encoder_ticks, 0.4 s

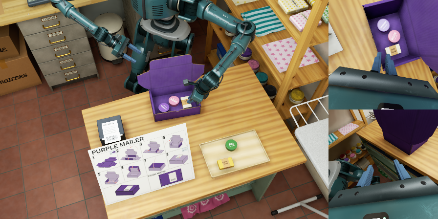R joints 89 46 -112 127 117 -17 -47, 314 20 1018, -9 86 -50, 99 11 1, 58. L joints 103 76 -111 91 117 -74 -74, 445 387 1012, 5 -42 -91, -99 -12 0, 12. Torso joints 454. Base. Camera 1355 735 2442, -47 -26 -84, -43 90 -3
3064,2572,773,3488,3381,1852,1509,58,3225,2915,783,3084,3380,1209,1205,12,454,0,0,2048

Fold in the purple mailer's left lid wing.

3063,2573,773,3489,3382,1852,1508,58,3225,2915,783,3084,3380,1209,1206,12,454,54,-61,2168
